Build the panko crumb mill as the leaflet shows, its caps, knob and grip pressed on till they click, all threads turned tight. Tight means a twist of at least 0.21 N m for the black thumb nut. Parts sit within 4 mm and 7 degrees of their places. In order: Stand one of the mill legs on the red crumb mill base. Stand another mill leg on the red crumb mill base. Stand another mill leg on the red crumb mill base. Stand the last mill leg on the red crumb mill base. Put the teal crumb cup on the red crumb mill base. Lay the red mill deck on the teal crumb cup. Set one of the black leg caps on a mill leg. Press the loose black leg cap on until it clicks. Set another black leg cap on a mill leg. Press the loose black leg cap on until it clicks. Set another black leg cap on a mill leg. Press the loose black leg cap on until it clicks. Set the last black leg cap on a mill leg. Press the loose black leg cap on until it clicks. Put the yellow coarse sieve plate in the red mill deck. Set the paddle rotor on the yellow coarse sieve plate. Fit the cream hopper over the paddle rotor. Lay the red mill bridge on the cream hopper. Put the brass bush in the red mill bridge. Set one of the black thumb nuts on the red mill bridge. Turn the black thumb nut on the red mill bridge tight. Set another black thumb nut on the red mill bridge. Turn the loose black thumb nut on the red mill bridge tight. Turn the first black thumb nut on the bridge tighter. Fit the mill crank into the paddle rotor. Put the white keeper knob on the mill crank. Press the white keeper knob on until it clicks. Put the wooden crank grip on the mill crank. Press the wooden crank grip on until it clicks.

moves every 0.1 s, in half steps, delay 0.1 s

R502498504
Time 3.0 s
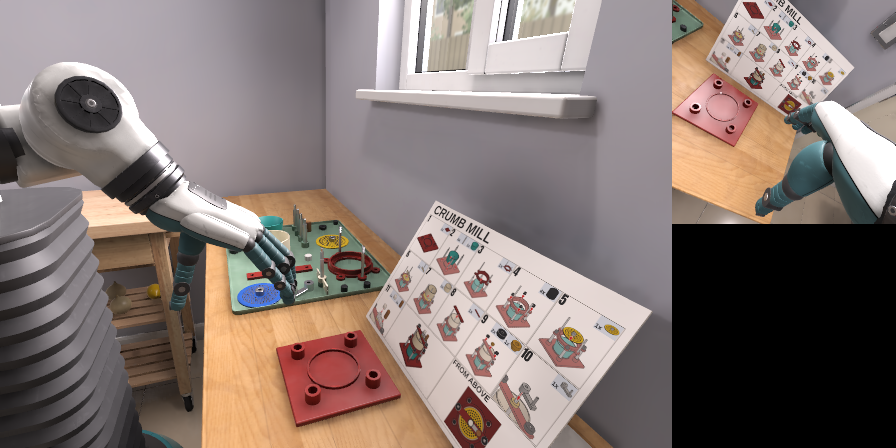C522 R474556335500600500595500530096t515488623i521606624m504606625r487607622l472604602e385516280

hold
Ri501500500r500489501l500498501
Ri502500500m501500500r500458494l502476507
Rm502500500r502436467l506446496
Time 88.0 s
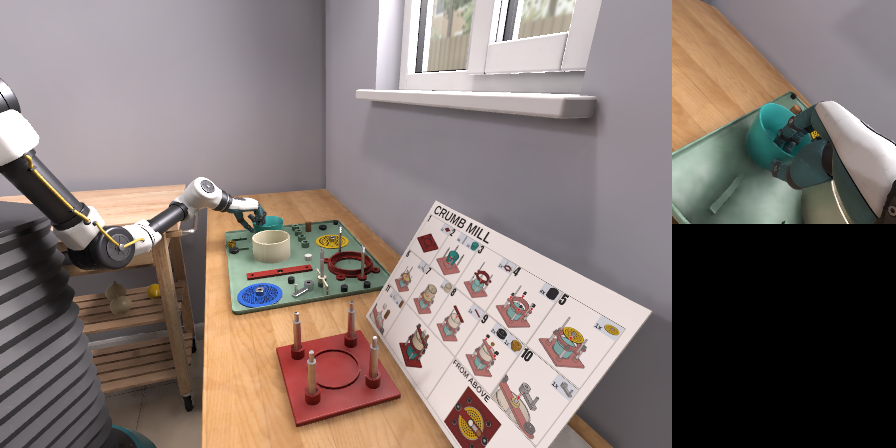C522 R436609522527594521573466559010t515534625i524558626m507560625r490540566l479539559e375584423

Rt500506500i500493500m500495500
Rt500506499m500495500
R497482499t500501499i500498499m500495500
R497460499t500507498i499494498m500498499
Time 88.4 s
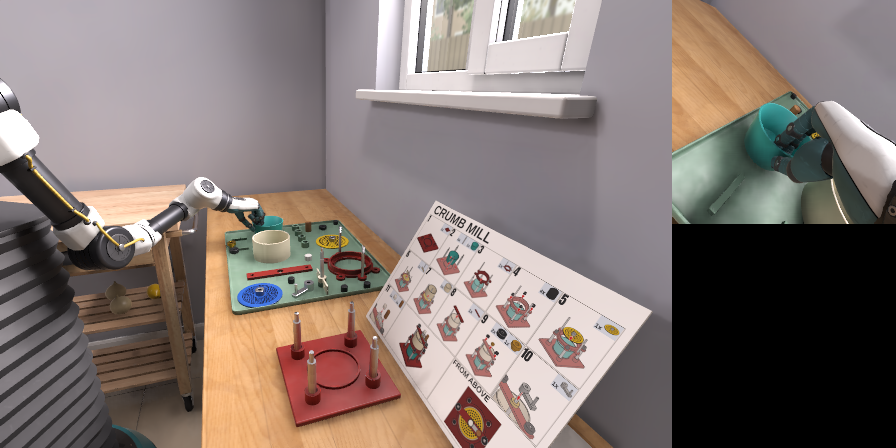C522 R436609522527594521573466559001t515538625i525554627m507555626r490540566l479539559e375584423

R502430504500498500500t501514495i498493497m499496497r500500498l500500498
R506408508500496500500t503523492i498493497m499494496r500500497
R508392514500492500500t504523491m499492495l501500497
R510388518500490500500r500500497
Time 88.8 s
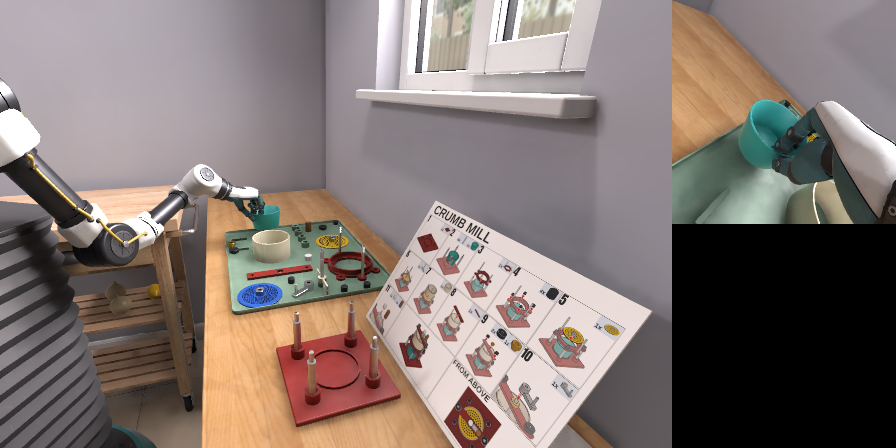C522 R437595523526594522572466560000t513538625i523549625m506555625r490540564l479539558e379581428

R510398518500490500500t505521492r500500497l501501497
R506418515500492500500m499492496
R504444509500494500500r500500497l500500498
R501470502r500500497l500500498
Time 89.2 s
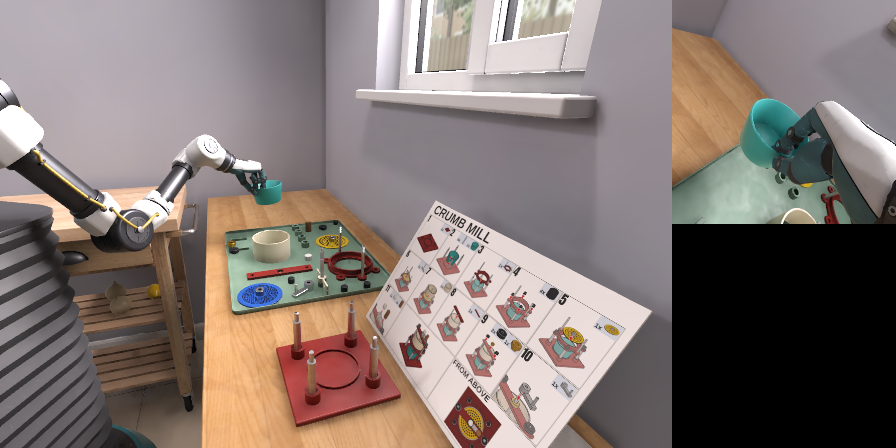C522 R439576527525594523568466565000t513538625i523549625m507555625r491540561l480540555e384576434

R497490499
hold
Ri499496498r499501498l500501498
hold
B500500495
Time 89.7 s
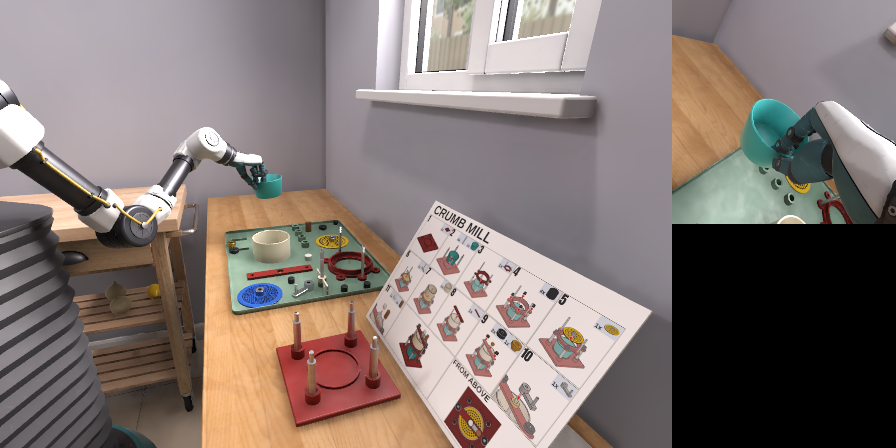C522 R440575527524594524568466565000t513538625i523549625m506555625r490540557l479540552e384576435

B500500485
Rt506521492r500502499l500501499 B500500473
B499500463
B499500454
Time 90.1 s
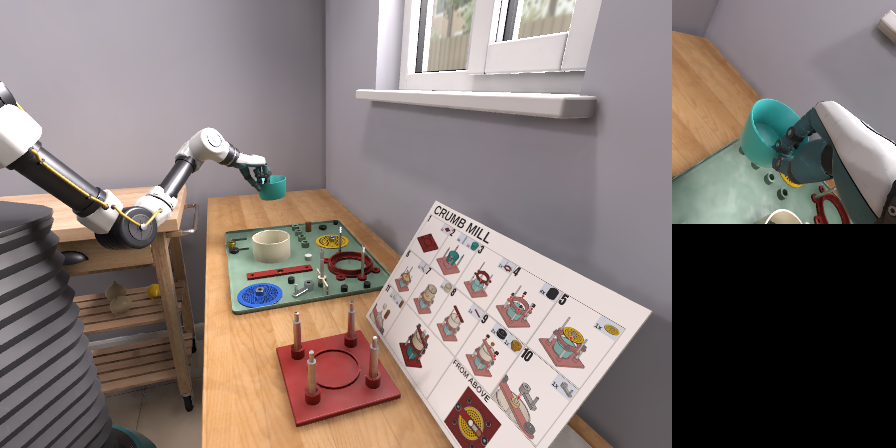C522 R447575519526594522572466561000t514538625i523549625m506555625r490542556l478541551e386576429

B499500446
B499501438
B499501431
B499500427
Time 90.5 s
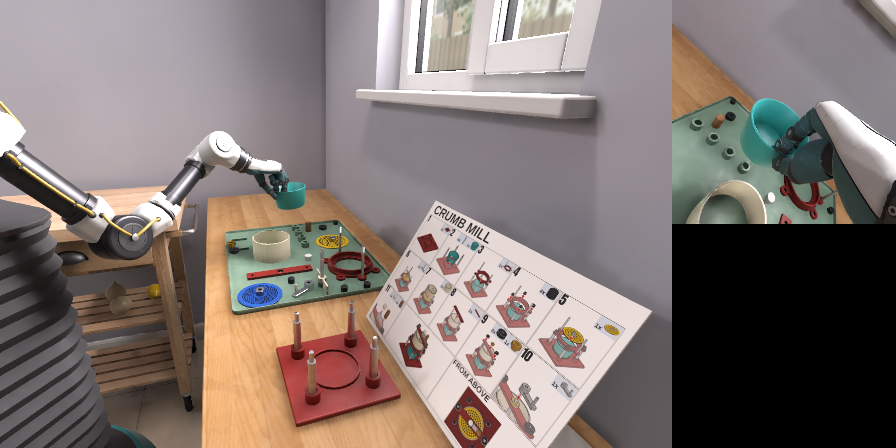C522 R464575493529594517581466548000t514538625i523549625m506555625r490542556l478542551e389576414

B499500423
B499501421
B499501421
R496494500499500498500 B499500423
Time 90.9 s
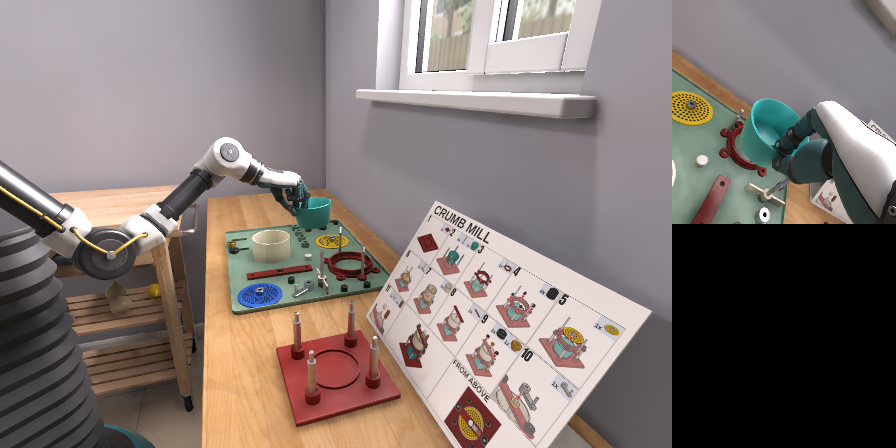C522 R481575454532594510590466527000t514538625i523549625m506555625r490542556l478542551e390576394

B499500427
R498496501 B499500430
B499500435
Rt506522492m499491495r500501500 B499500443
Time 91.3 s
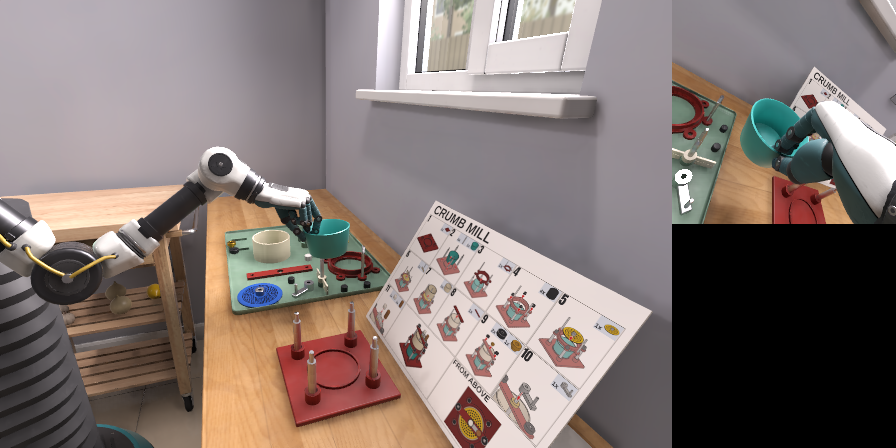C522 R488575414534594502594466507000t514538625i523549625m506555625r490542556l478542551e386576377

B499501452
B499501461
B500500471
B500500481
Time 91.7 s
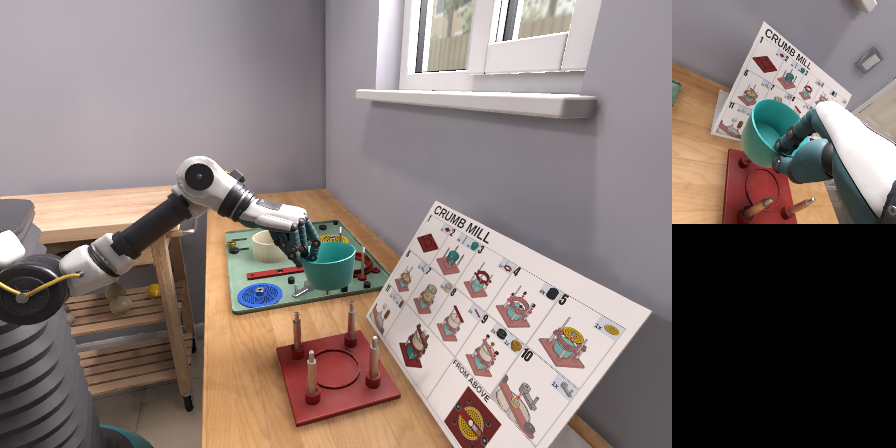C522 R488575389534594498594466494000t514538625i524549625m506554625r490543556l478542551e382576368

hold
hold
hold
hold
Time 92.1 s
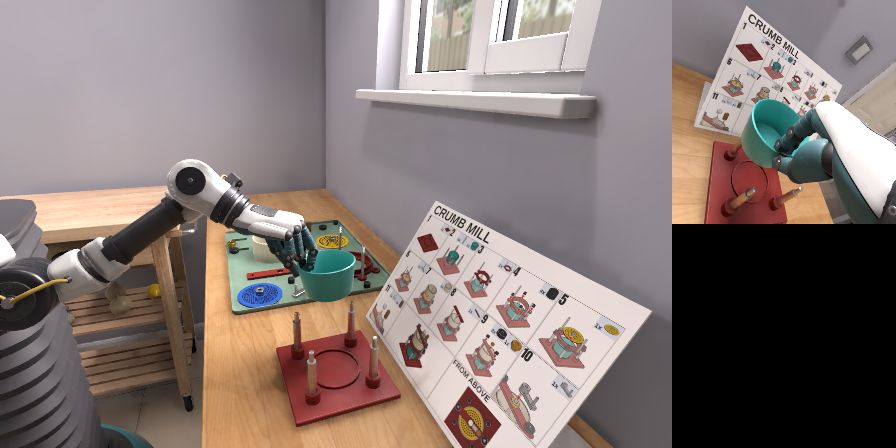C522 R488575385534594497594466492000t514538625i524550625m506554625r490543556l478542551e381576367

hold
R502520484503504501500
R506546467504510505500
R510570452508512508500
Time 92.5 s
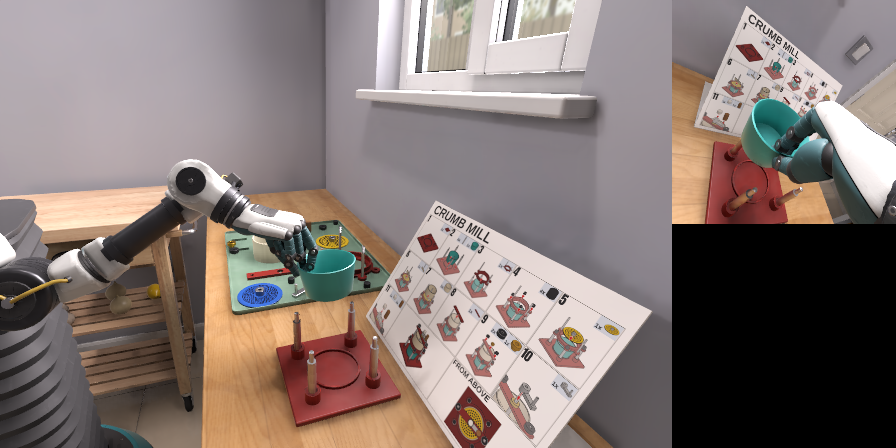C522 R488578384533594497594467490000t514538625i524550625m506554625r490543556l478542550e381576364

R511580450508514508500
R509584459507512506500
R503580477503508503500
R500566489
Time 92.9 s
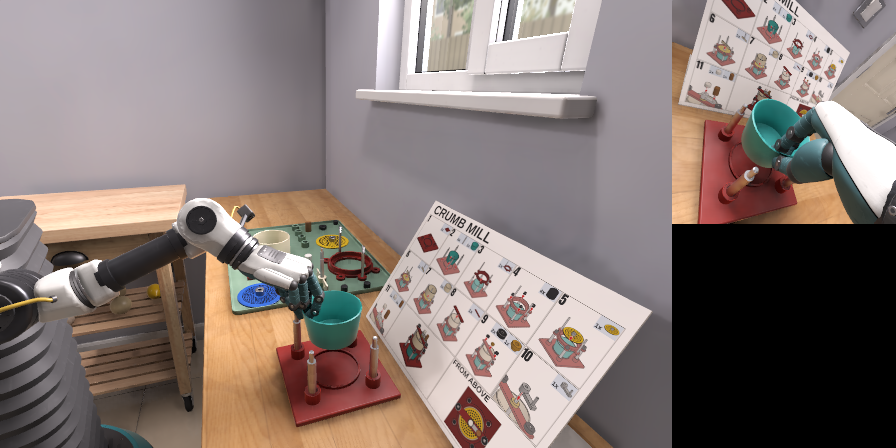C522 R491595374528596499594473480000t514538625i524550625m506554625r490543556l478542550e379577358

R497550499t507522491i499496498
R496526502
hold
hold
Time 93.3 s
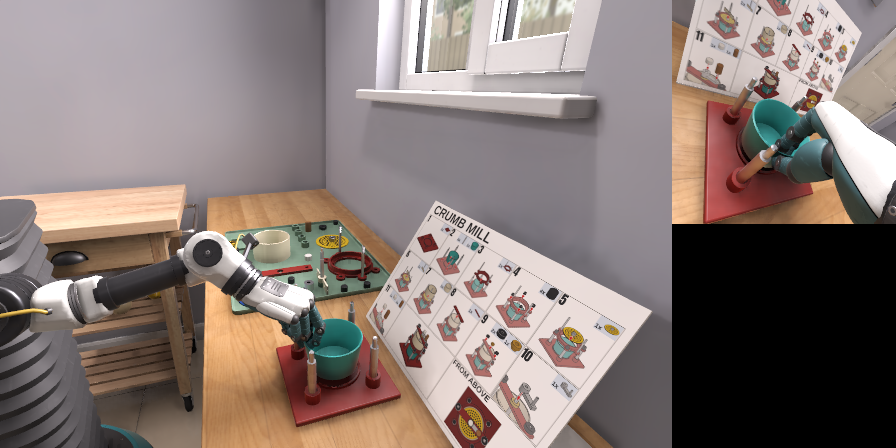C522 R491605374528596499594473479000t515538625i524550626m506554625r490543556l478542550e377578359

R501496502495500504500
R503498503492500506500
R502500504493502505500
R498504501
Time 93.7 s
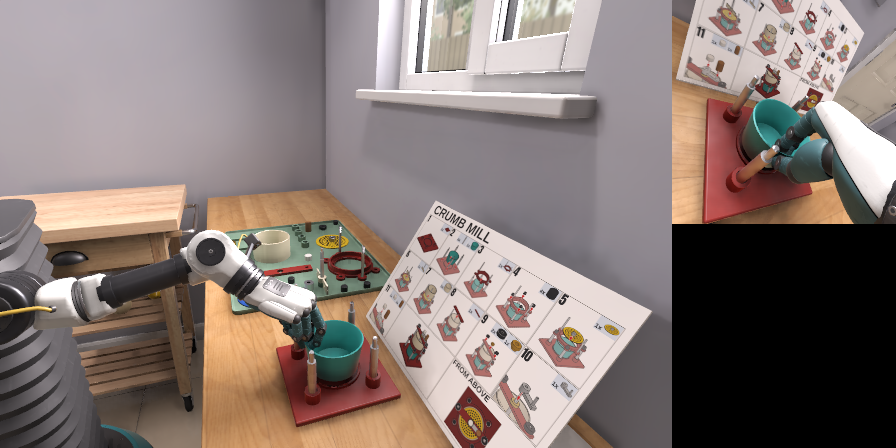C522 R491605374525597496595475480000t515538625i524550626m506554625r490543556l478542550e379577361

R497504499
R496506500
R496502502
hold
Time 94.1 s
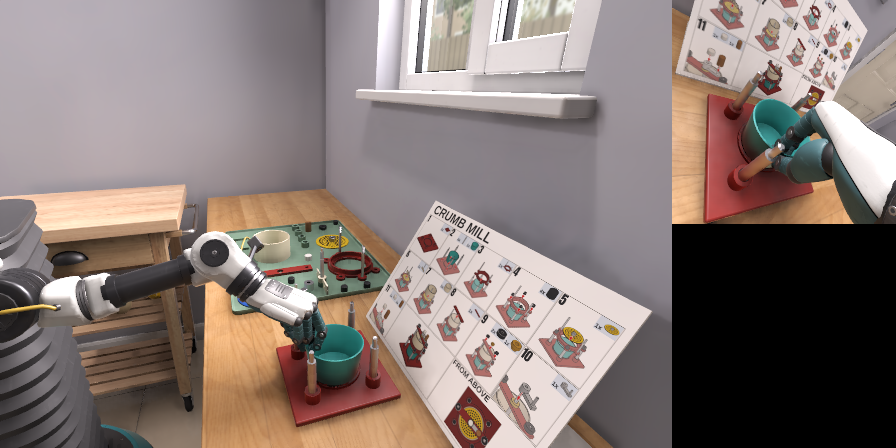C522 R491607374524597495595475480000t515538625i524550626m506554625r490543556l478542550e379577361

R498496501
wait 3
Rt505517494i499497499m499493497
Rt502506498i500499500m500498499
Rt500499500i500501501m500501500
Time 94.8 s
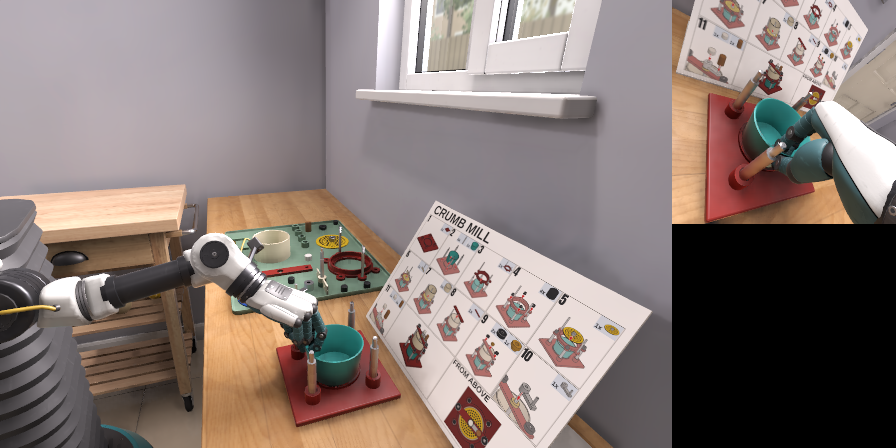C522 R491607374524597495595475480000t515538625i524550626m506554625r490543556l478542550e379577361

Rt500497500i500503501m500503500
Rt500495500i500505501m500505500
Rt500489499i500516499m500513500r500498503l500499503
Rt500491499i499515499m500509500r500497504
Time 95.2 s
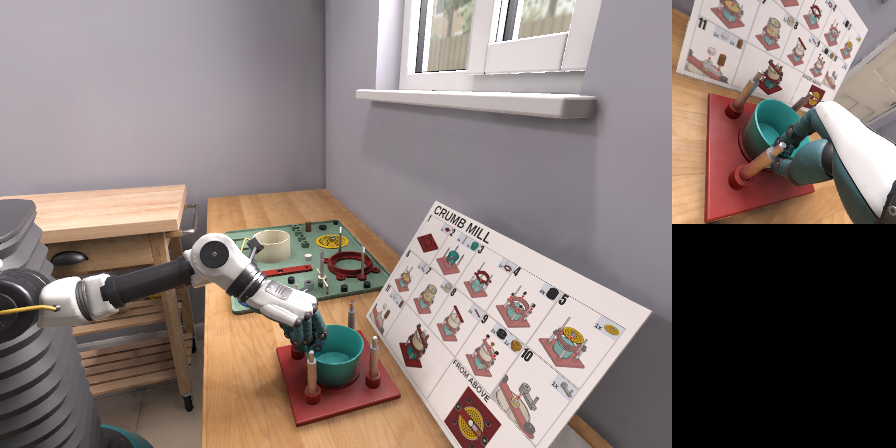C522 R491607374525597495595475480006t515534625i524553627m506558625r490543556l478542551e379577361

Rt500495499i500511498m500505500r500499505l501498506
Ri500504499r500499503l500499503
Rt500501500
R498494501i500499500r500500502l500500502
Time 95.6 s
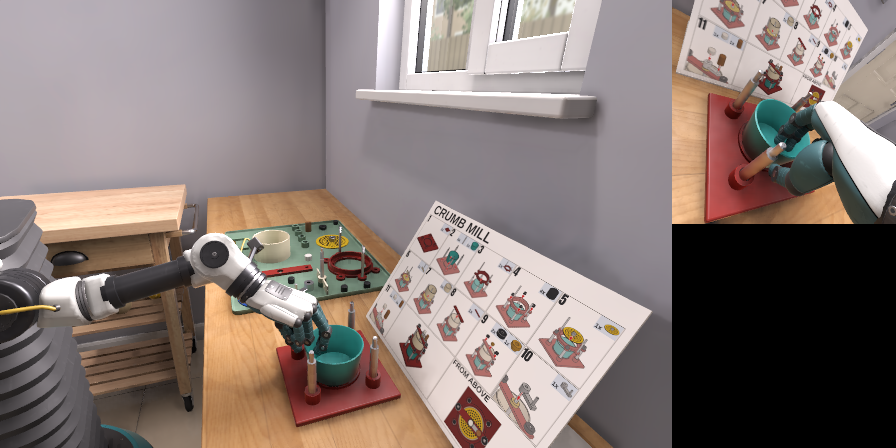C522 R491607374525597495595475480023t515527624i524566625m506565625r490541561l478540556e379577361

R498476501r500500502
R498456501500498500500
R500438500502496510500r500500502l500500502
R502434499502492521500r500500502
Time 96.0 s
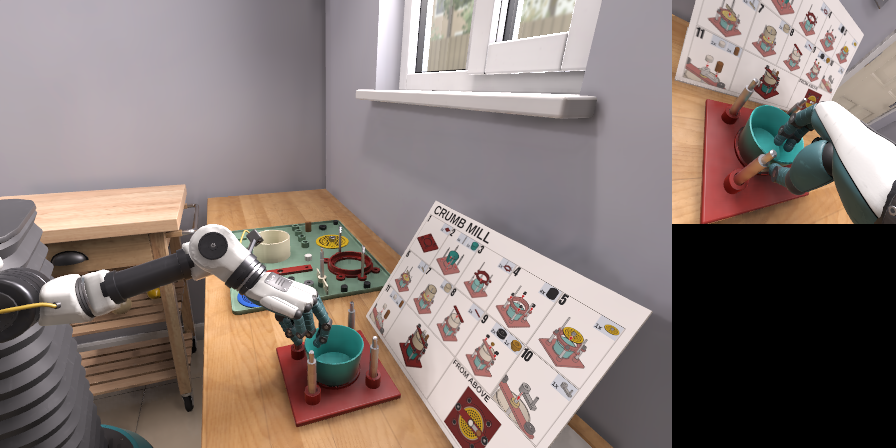C522 R491600374522597496595477481022t515528624i524565625m506565625r490541563l478540558e381576360

R504428498505490526500
R504432498505490528500r500500502l501500501
R502442499504492524500
R500456500501494517500
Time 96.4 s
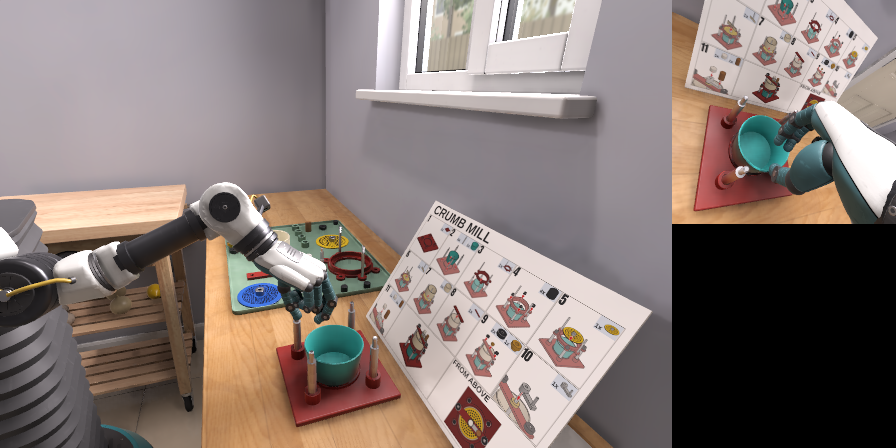C522 R492587374504600500599496487022t515528624i524565625m506565625r490541566l479539559e391567361

R498474501501496508500
R498488501502498504500
hold
hold
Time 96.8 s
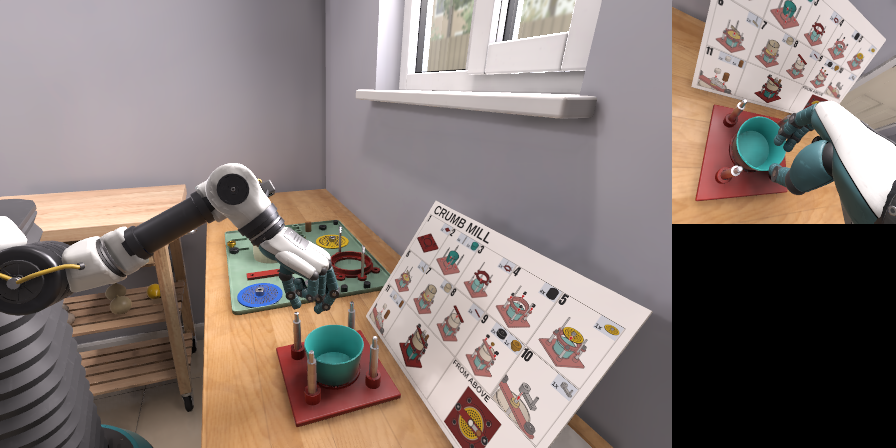C522 R492585374500600500599500489022t515528624i524565625m506565625r490541566l479540559e394565361

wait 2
B501499503
B506497514
R498496501 B512495528
B518493542
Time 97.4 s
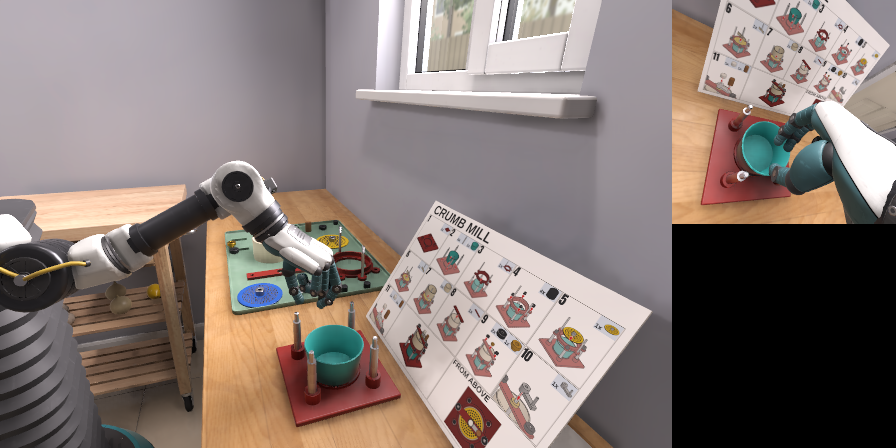C522 R495584381500600501600500493022t515528624i524565625m506565625r490541566l479540559e398565365

B523491554
B527489563
B529488569
B530488571
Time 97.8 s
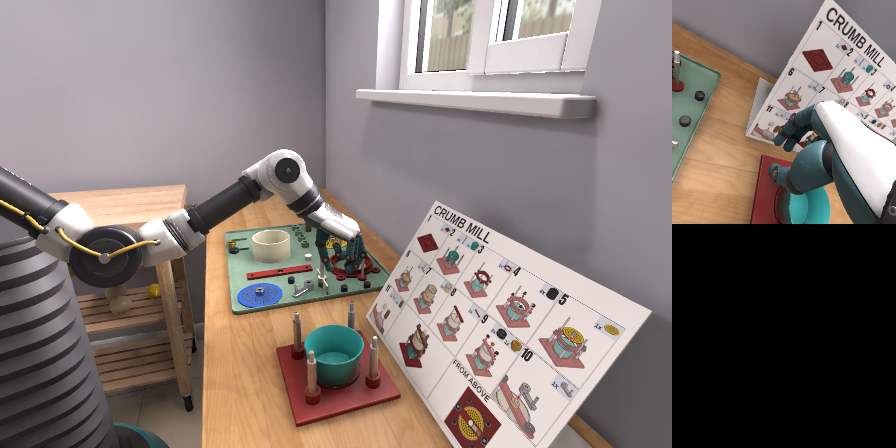C522 R508585418500600500599500511022t515528624i524565625m506565625r490541566l479540559e416565384

B530489571
B529490567
B526490560
B521491551
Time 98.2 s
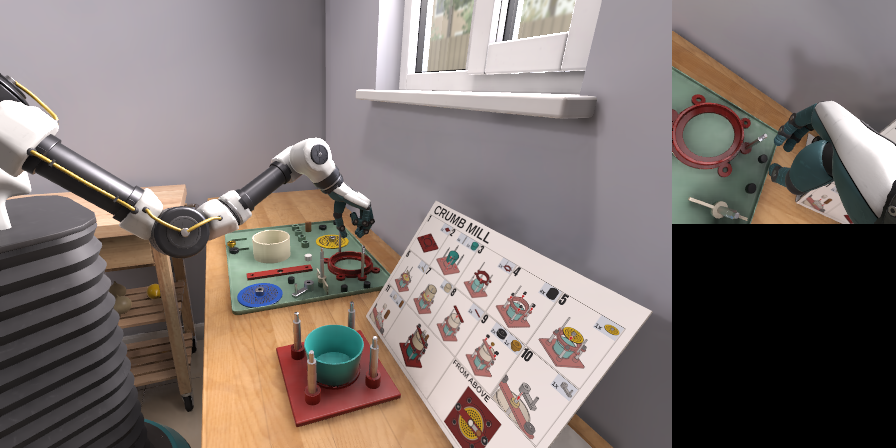C522 R514585461500600500595500531022t515528624i524565625m506565625r490541566l479540559e430565409

B516493539
B510496525
hold
hold
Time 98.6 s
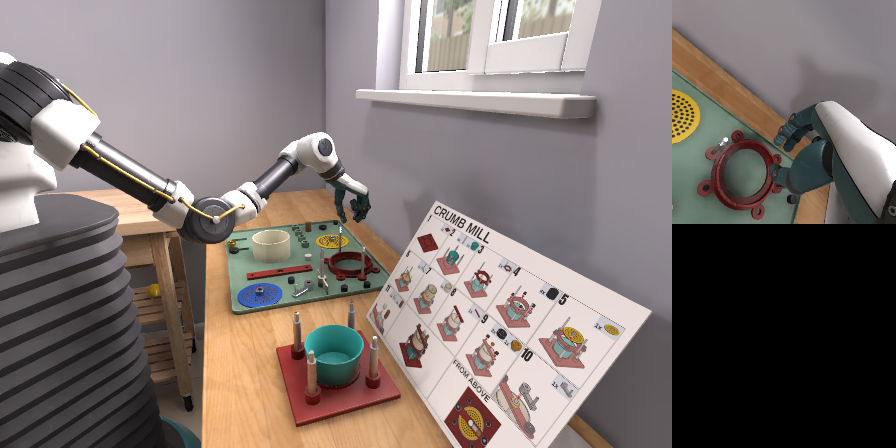C522 R513585479500600500592500539022t515528624i524565625m506565625r490541566l479540559e434565419

hold
hold
hold
hold
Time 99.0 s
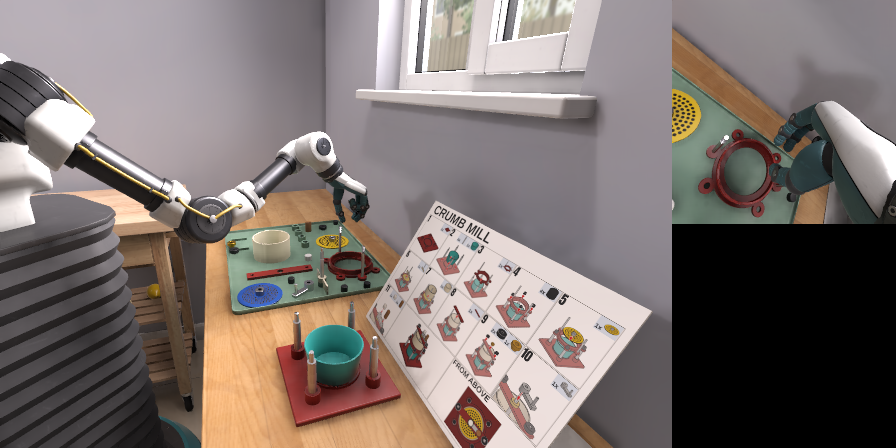C522 R513585478500600500592500539022t515528624i524565625m506565625r490541566l479540559e434565419

hold
hold
hold
hold
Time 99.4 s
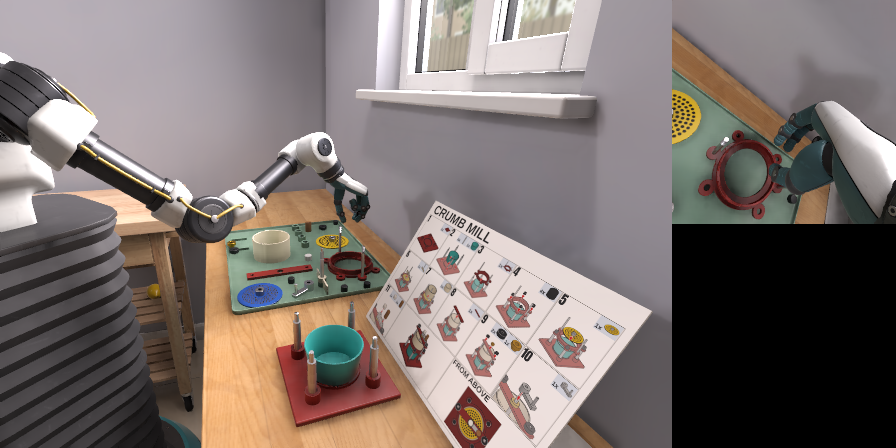C522 R513585478500600500592500539022t515528624i524565625m506565625r490541566l479540559e434565419

hold
Rt500498501i500504501m500501501
Rt500484502i501521500m500511501r500499505l500499501
Rt500462499i500539496m500534499r498508528l500499514
Rt500446488i498554485m499548492r495542547l497519540
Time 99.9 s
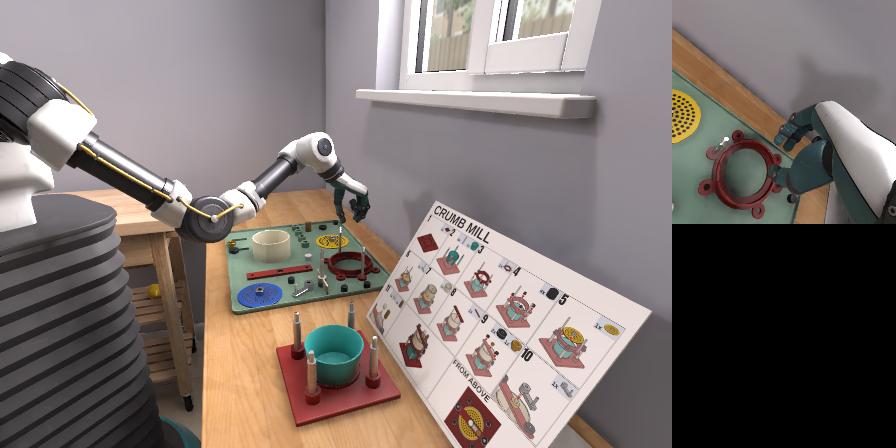C522 R513585478500600500592500539039t514520626i524577626m506571626r490540569l479539560e434565419

Rt500452481i497545481m498550484r494577538l492561540
Rt500469483i497528485r495579514l488583512
Rm498518489r501553492l493566489
Rt501493494m499508495r503522490l498533480
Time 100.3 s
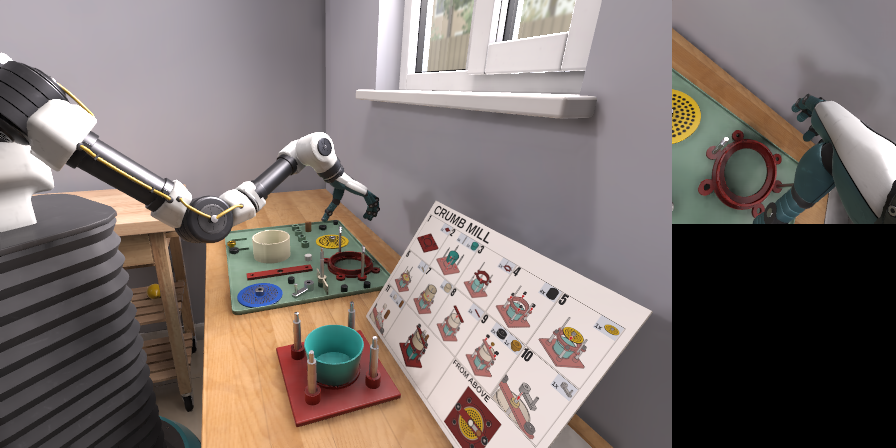C522 R513585478500600500592500539096t514468611i521628608m505625612r484616613l470606600e434565419

Rt501498496r503509494l501510489
R497508499t501505503i500493505m500496504r502498503l502499501
R497530499r501497504
R497558497t500504504i500494505m500494504r500495504
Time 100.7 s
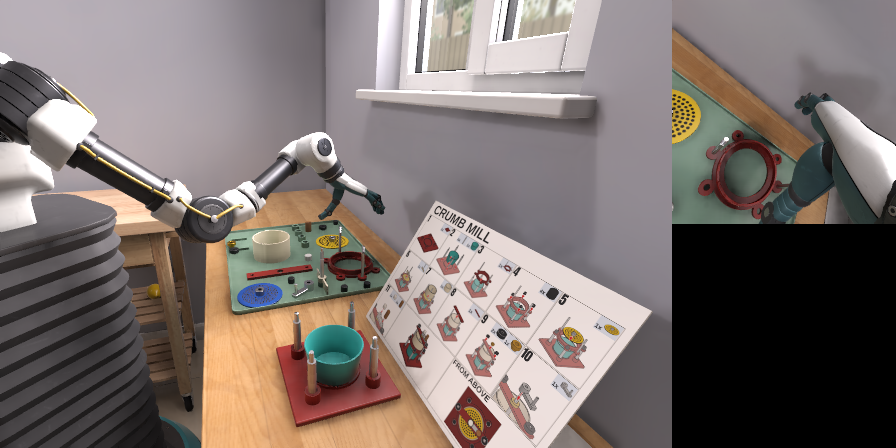C522 R513586478500600500592500539096t515466608i521627610m504628611r487628607l470621588e433566418

R498576496t500503503m500497502r500497502
R498584496t499500500i500501500m500499500
R498586496t500504502i500497501m500498501
R498578494t500501501i500499501m500501500
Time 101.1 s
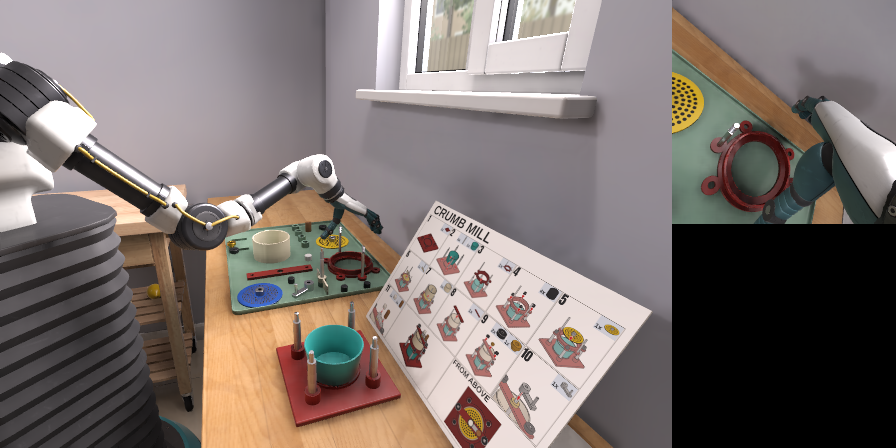C522 R513602477499600500592500539096t515469611i521624613m504624613r488624610l471620590e430569416

R498560496t500504503i500496502m500499501
R497544499t500507504i500495503m500498501
R497534499t500499499i500501499m500499500
R497520499
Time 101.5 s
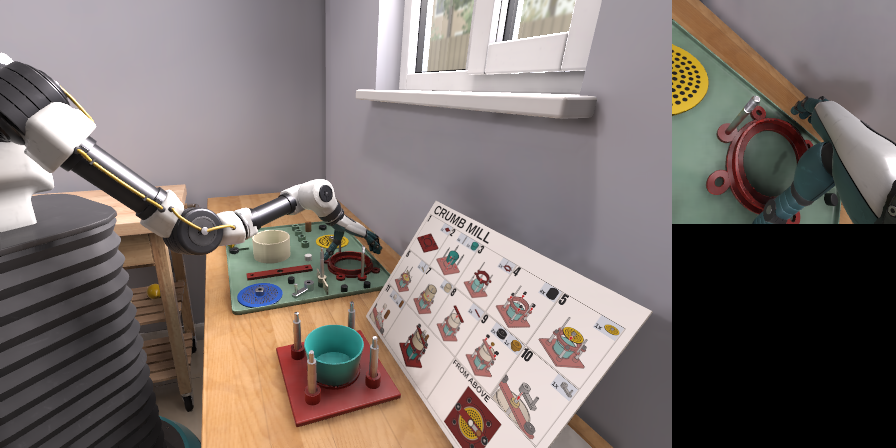C522 R513615477499600500592500539096t515474615i521619615m504622614r488624610l471620590e428571417

R497506499499500498500t500496498m500501500
Rt500497499
Rt500499500
hold
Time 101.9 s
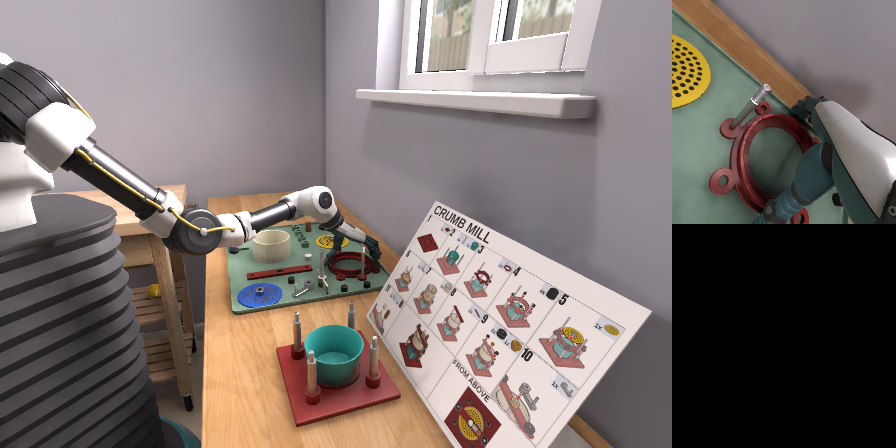C522 R513618477500600500592500539096t515471613i521622613m504623614r488624610l471620590e428571417

Rt500504502i500496503m500495503r500496504l501495505
Rt500505503m500495504
Ri500496504r500495504l501495505
Ri500496503m500496503r500494504l500495504
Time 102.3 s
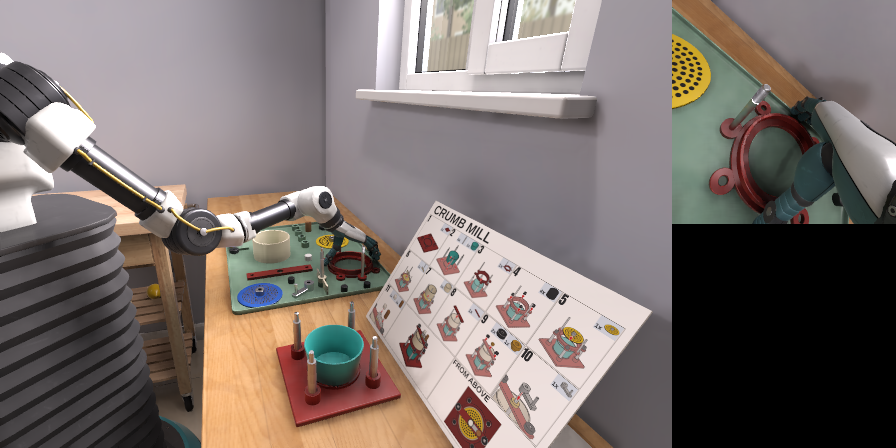C522 R513617477500600500592500539096t515474615i521619615m504619617r488621614l472615594e428571417

Ri500495503m500495503r500494504l500495504
Rt500501501i500493504m500495503r500494504l500495504
Rt500503502m500495503r500494503l500495503
Rt500504503i500496503m500496503r500494503l500496503
